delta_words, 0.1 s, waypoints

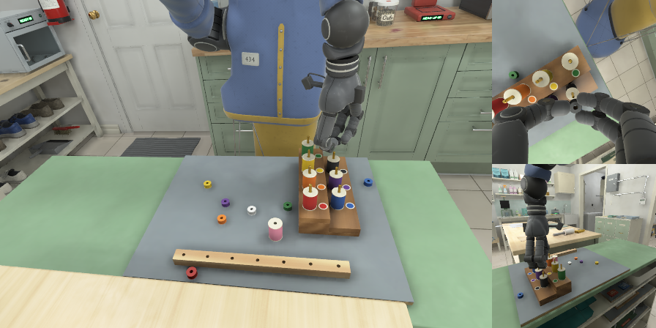R 180 384 558, 6 100 7, 67 -10 73, 7, tips 0 -17 157, 15 13 160, -15 13 160. Camera 509, -5 61 79, 100 9 0

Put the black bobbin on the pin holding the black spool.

R left 3 down 18 away 1 tipaway 0 close 7t500505497i500494497m500495497
